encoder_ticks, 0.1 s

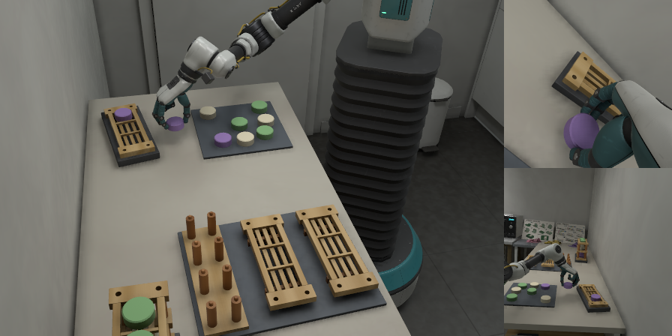R joints 10 47 93 19 -78 51, 458 -561 68, -1 0 -100, 66 -75 -1, 45, tips 15 13 124, 24 73 125, 6 73 125, -10 41 57, -21 41 52. Torso joints 401. Base. Camera 1633 64 912, -75 -24 -61, -31 95 1
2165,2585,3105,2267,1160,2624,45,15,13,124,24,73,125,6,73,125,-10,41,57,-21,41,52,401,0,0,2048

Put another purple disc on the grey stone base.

2312,2554,2930,2274,1216,2457,30,16,30,122,23,64,123,6,64,122,-10,41,56,-21,41,52,401,0,0,2048
